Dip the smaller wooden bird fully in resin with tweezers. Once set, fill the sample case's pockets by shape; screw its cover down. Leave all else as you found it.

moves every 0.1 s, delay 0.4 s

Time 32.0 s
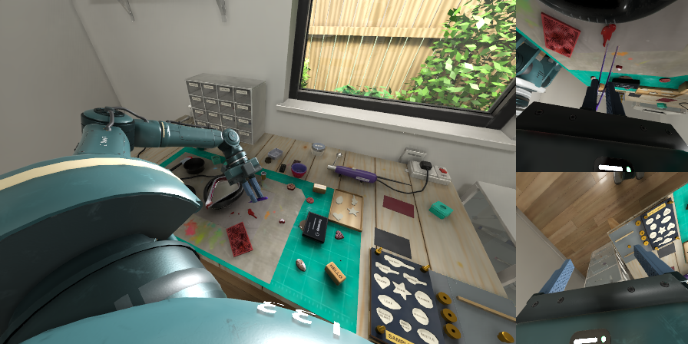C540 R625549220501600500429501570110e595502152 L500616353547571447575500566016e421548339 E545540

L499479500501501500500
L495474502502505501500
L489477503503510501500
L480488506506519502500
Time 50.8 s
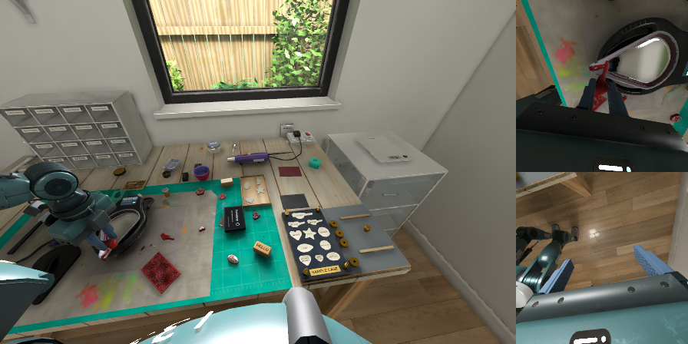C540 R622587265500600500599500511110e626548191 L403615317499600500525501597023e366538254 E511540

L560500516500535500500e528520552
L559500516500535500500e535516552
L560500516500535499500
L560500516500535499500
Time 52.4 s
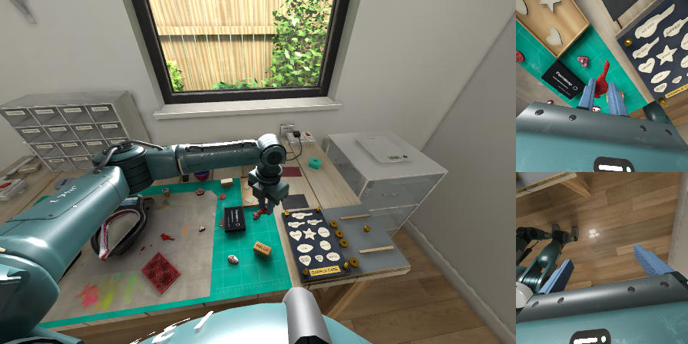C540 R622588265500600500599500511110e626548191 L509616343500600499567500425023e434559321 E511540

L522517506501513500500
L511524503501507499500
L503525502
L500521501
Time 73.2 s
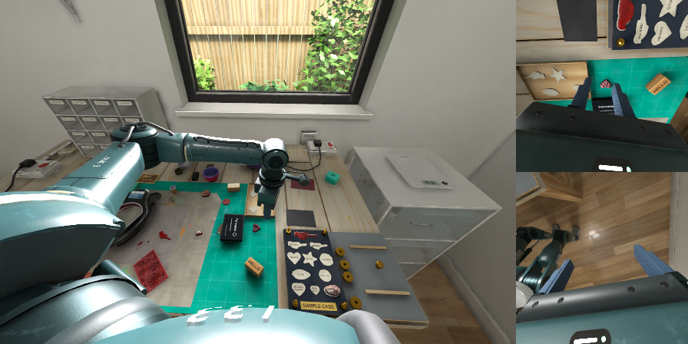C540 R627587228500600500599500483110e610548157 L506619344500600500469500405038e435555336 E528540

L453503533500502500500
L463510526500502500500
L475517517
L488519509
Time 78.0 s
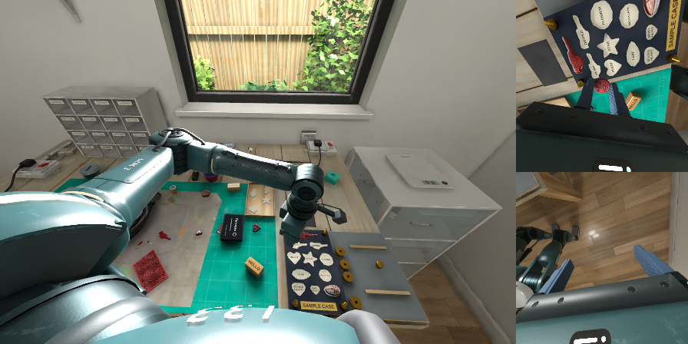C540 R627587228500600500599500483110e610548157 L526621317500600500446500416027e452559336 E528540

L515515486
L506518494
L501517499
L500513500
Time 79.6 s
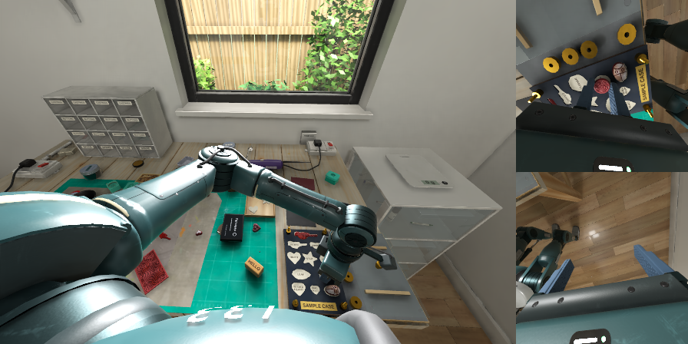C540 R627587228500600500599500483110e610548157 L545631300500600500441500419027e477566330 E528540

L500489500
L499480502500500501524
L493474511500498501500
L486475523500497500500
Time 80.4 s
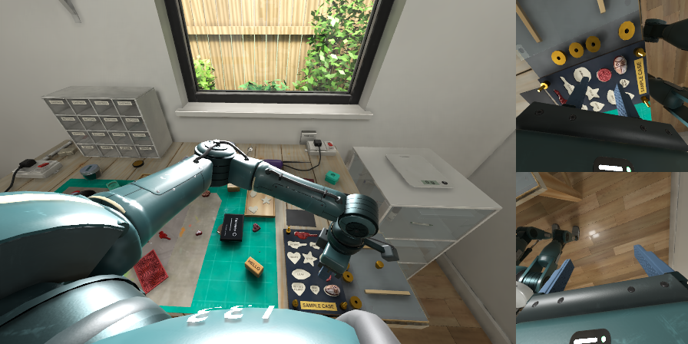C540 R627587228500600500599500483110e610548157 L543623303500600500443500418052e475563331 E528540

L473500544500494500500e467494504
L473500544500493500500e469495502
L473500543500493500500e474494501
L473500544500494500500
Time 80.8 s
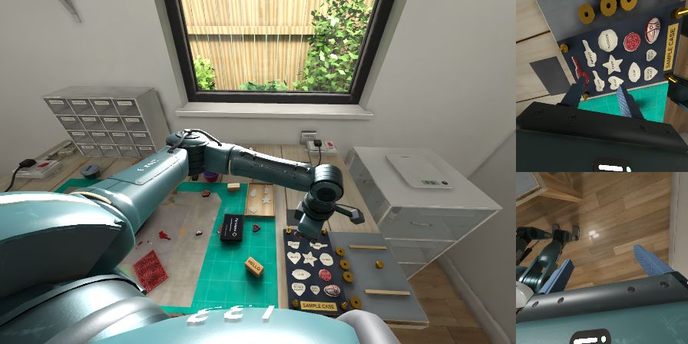C540 R628587228500600500599500483110e610548157 L532621321500600500450500413057e461559336 E528540

L473500543500494500500
L473500543500494500500
L473501543500494500500
L473501544500493501500
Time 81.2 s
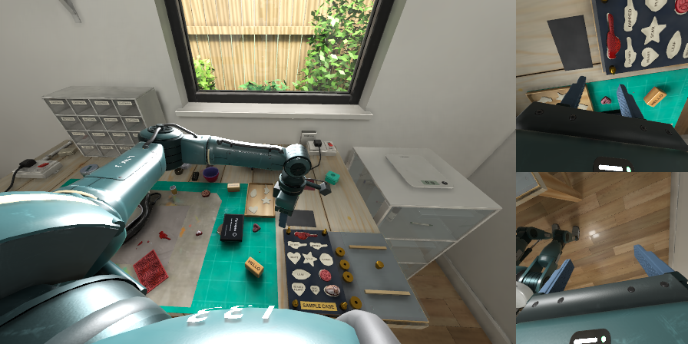C540 R627587228500600500599500483110e610548157 L520620341500600500459500409057e447556337 E528540

L473500544500493501500
L474500542500494500500
L477506537500495500500
L483513528501496500500
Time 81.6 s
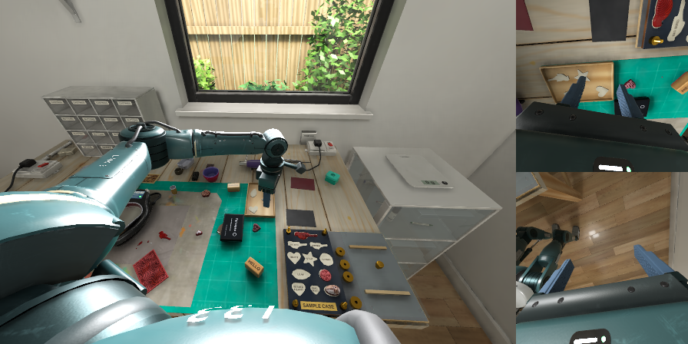C540 R627587228500600500599500483110e610548157 L508621360500600500467500405057e439555336 E528540

L491516516e503503500
L497516505
L500510501
L500504500500500500500
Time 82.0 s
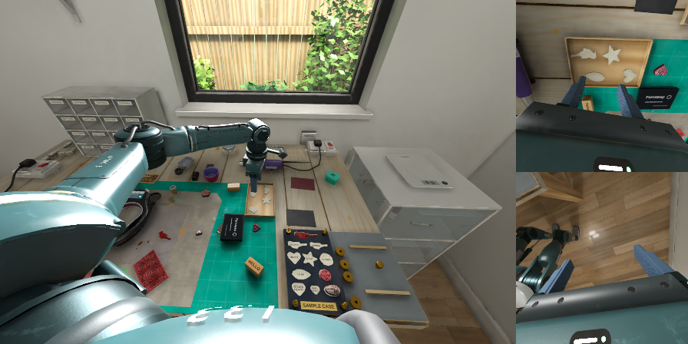C540 R628587228500600500599500483110e610548157 L497622378500600499476499403057e437556336 E528540

L501500500
hold
hold
hold
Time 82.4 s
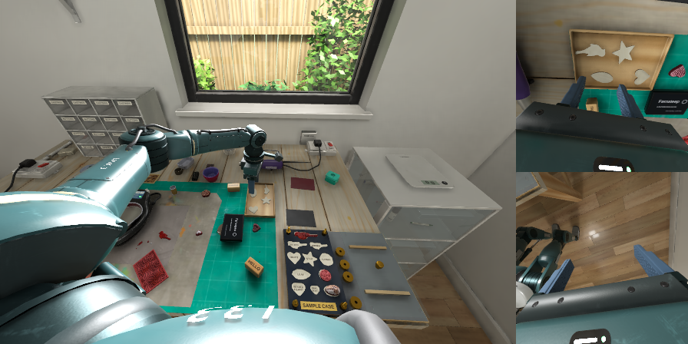C540 R627587228500600500599500483110e610548157 L496628380500600500477500403057e438557336 E528540

L500508500
L500516499500499500500
L500517499
L500514500
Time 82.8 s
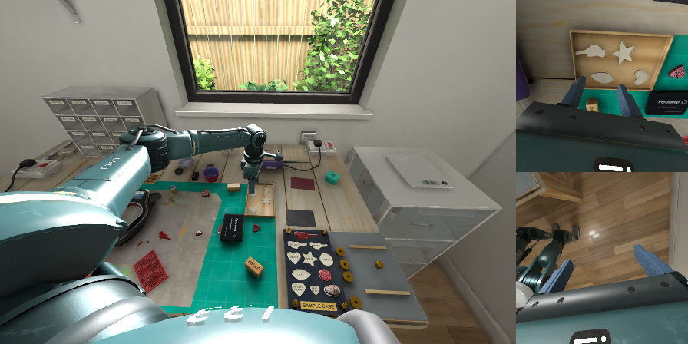C540 R627587228500600500599500483110e610548157 L496628380500600500477500403057e438557336 E528540

L500512500
L500510500500500500486
L500506500
L500503500
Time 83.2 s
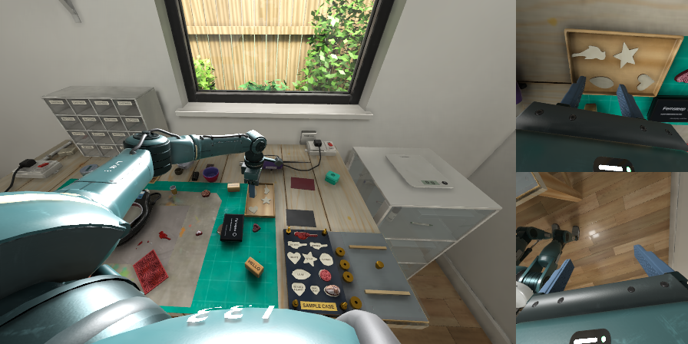C540 R627587228500600500599500483110e610548157 L496634380500600500478500403057e439560335 E528540

hold
L500503499499500500495
hold
L500501499
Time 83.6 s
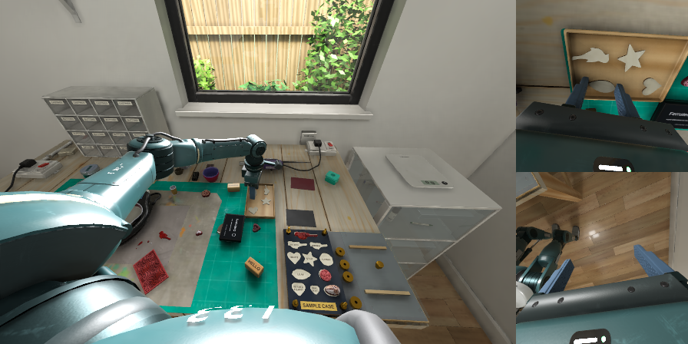C540 R627587228500600500599500483110e610548157 L496637380500600500478500403047e440562335 E528540

L500492499
L500481499
L502467495500502500500
L504461488500506500500e490479503
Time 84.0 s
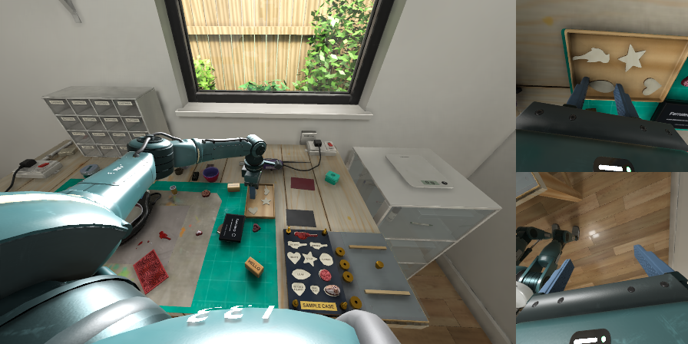C540 R627587228500600500599500483110e610548157 L496637381500600500478500403046e440562335 E528540

L511471474500514500500e490484501
L516487461500520500500
L519496453499524500500
L519499452499525501500
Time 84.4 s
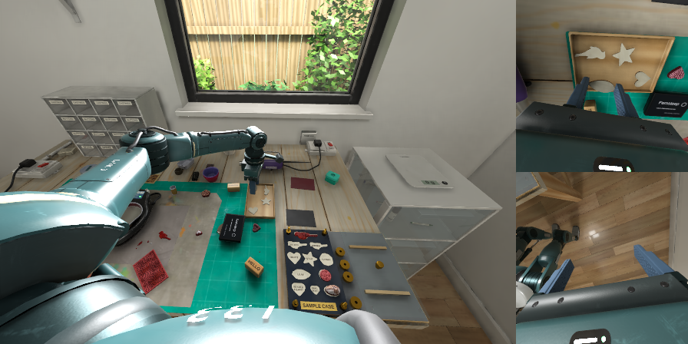C540 R627587228500600500599500483110e610548157 L497626378500600500475500403046e438559336 E528540

L520501452499525500500
L520501453499524500500
L520500452499524500500
L520500453499524500500e517499503
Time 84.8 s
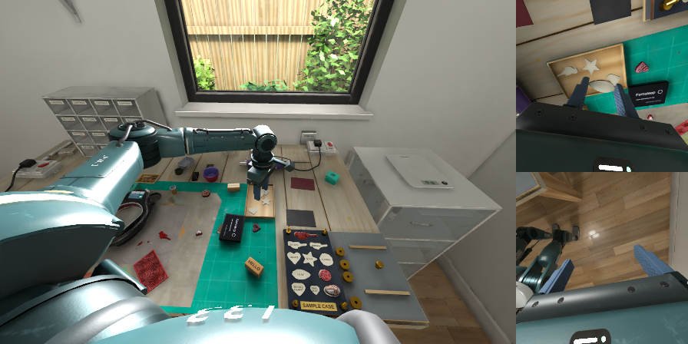C540 R628587228500600500599500483110e610548157 L504621361500600500447500415046e434555336 E528540

L520500453500525500500
L520500453500525500500
L520500452499525500500
L520500453499524500500
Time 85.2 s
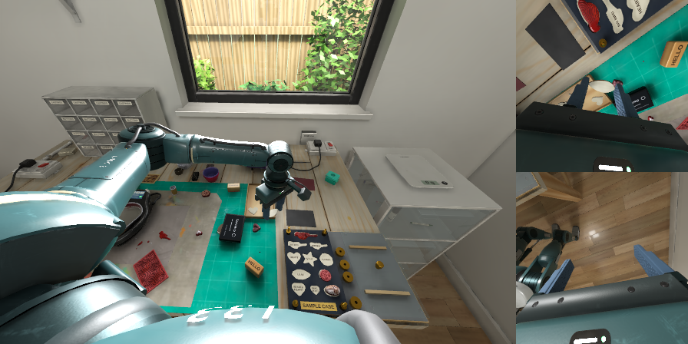C540 R627587228500600500599500483110e610548157 L512621340500600500420500441046e438556336 E528540

L520500455500523500500
L519501457500522500500
L514508467499517500500
L509515479499511500500
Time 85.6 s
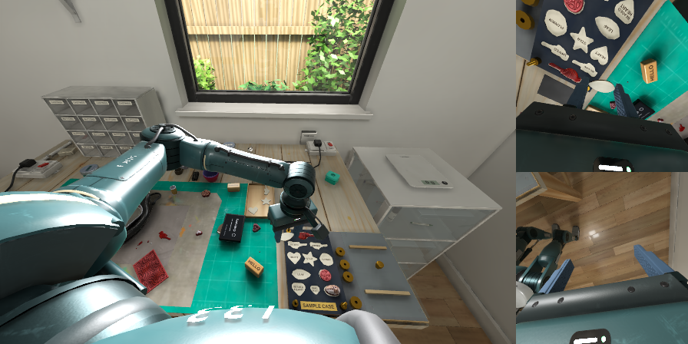C540 R627587228500600500599500483110e610548157 L521621319500600500403500474046e448556337 E528540

L504518490
L501518497500501499500
L500514500
L500510501500500500500
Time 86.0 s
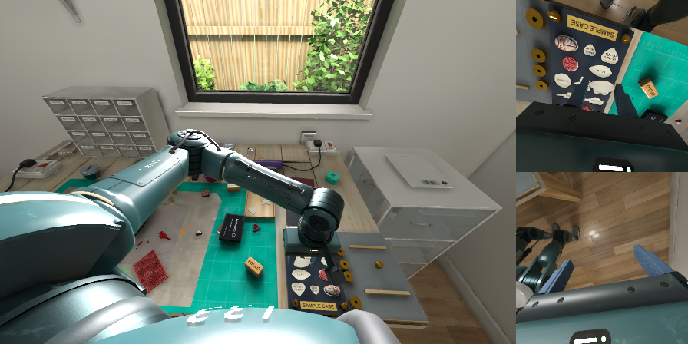C540 R627587228500600500599500483110e610548157 L528623302500600500400500504046e461559336 E528540

hold
L500502500
hold
hold
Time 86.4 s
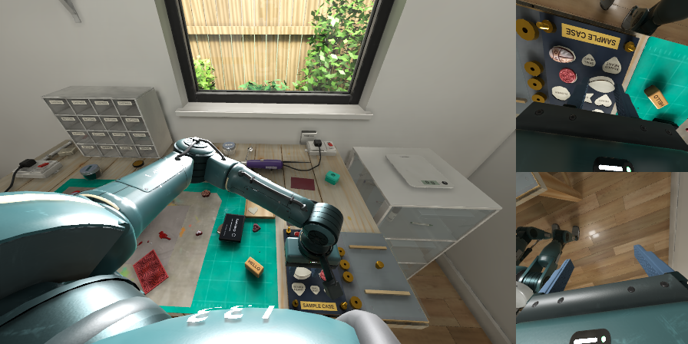C540 R627587228500600500599500483110e610548157 L529630301500600500400500506046e463563334 E528540

hold
L500501500
L500503499
L500504499
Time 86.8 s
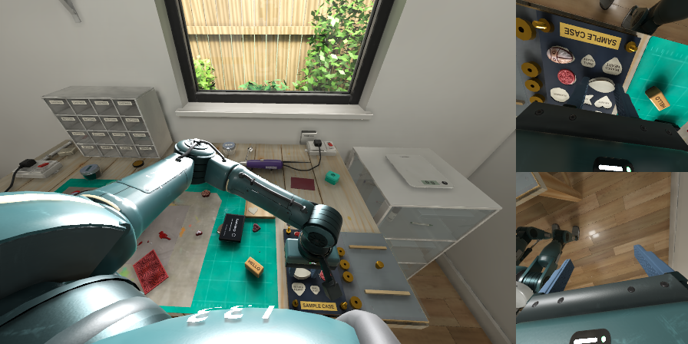C540 R627587228500600500599500483110e610548157 L529631301500600500400500506046e463564334 E528540

L500503500
hold
hold
hold
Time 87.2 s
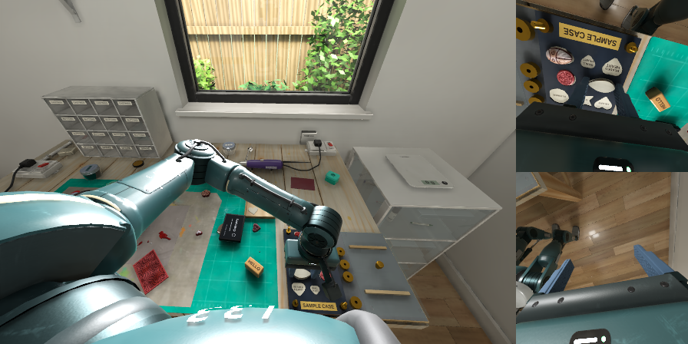C540 R627587228500600500599500483110e610548157 L529632301500600500400500506046e463564334 E528540

L500499500
hold
hold
L500501500
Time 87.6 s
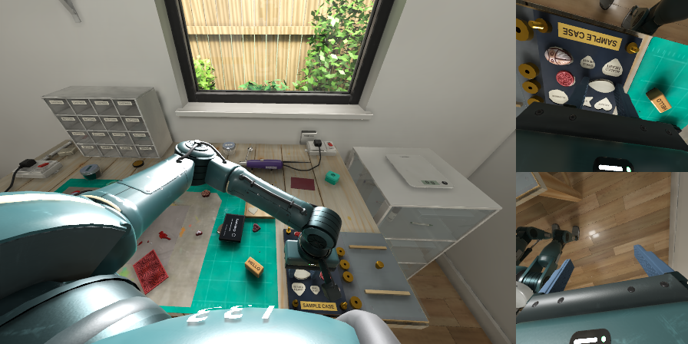C540 R627587228500600500599500483110e610548157 L529632301500600500400500506046e463565334 E528540

hold
hold
hold
L500500500500500500510
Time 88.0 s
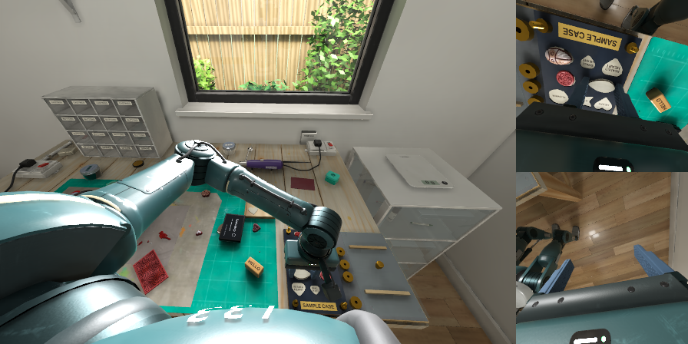C540 R627587228500600500599500483110e610548157 L529632301500600500400500506046e463564334 E528540

L500500500500500500507
hold
hold
L500495500
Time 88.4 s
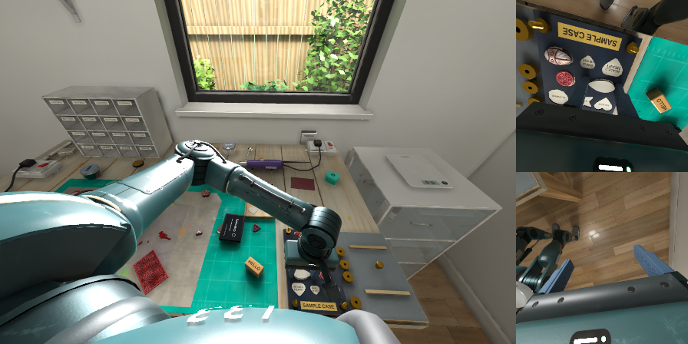C540 R627587228500600500599500483110e610548157 L529632301500600500400500506046e463565334 E528540

L500485500
L497477506500502500500
L492473515500505500500e487479507
L486478527499509500474
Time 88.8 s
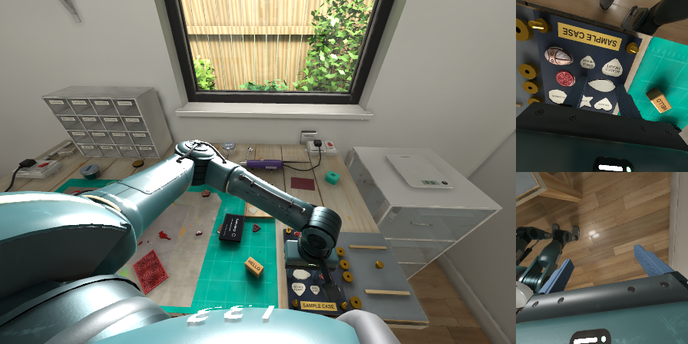C540 R627587228500600500599500483110e610548157 L529632301500600500400500506053e463565334 E528540

L481489538499513501500
L478498543499515501500
L478500545500515500500
L478501545500515500500
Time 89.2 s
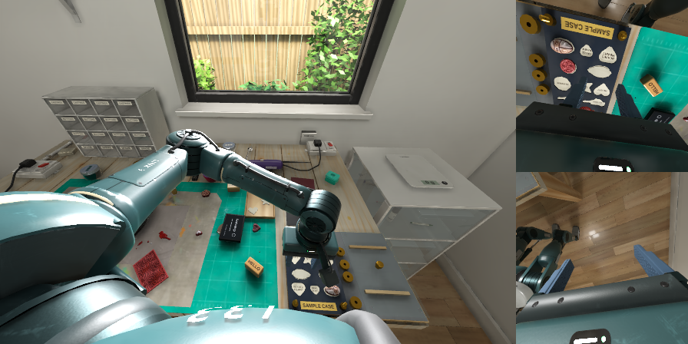C540 R627587228500600500599500483110e610548157 L526622305500600500401500511053e460559336 E528540

L478501546499515500500
L478500544499515500500
L478500544500516500500
L478500545500516500500
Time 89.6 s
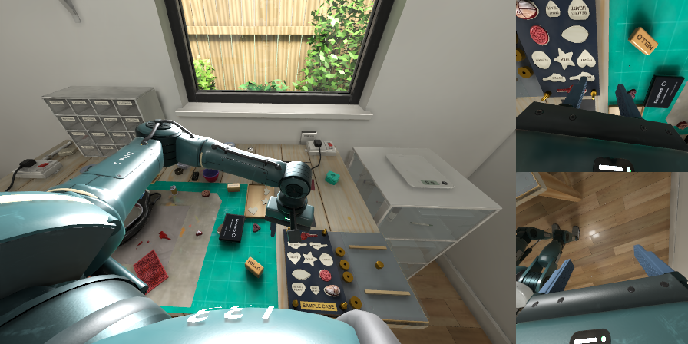C540 R627587228500600500599500483110e610548157 L517621324500600500405500533053e446554337 E528540

L478500545500516500500
L480504541500514500500e490496498
L484510533500511500500
L490515521500508500500
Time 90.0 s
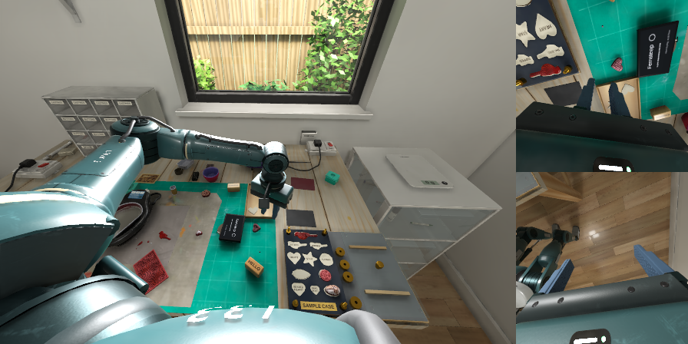C540 R627587228500600500599500483110e610548157 L508621344500600500415500553027e436552336 E528540

L495517509
L499513502
L500506500
hold
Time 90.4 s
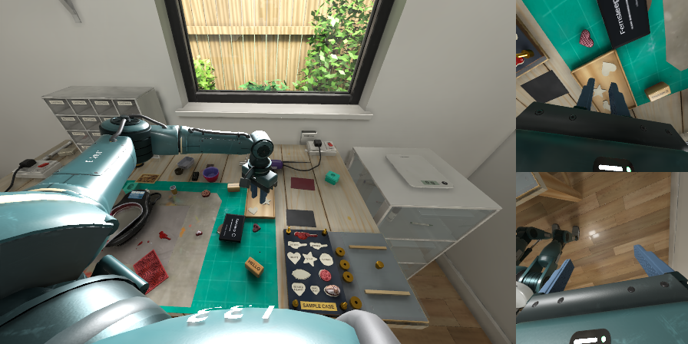C540 R627587228500600500599500483110e610548157 L500624361500600500427500568027e432551336 E528540

hold
hold
hold
L500508498
